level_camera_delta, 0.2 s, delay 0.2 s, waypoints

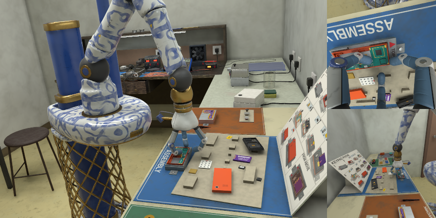R 38 452 864, 2 100 1, 83 -2 56, 42, tips 0 -31 133, 24 14 132, -25 14 132. Base. Camera 474, -3 32 95, 100 10 0

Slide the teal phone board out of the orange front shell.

R501494502500500500501t500501500i502501501m499501501 B500501500
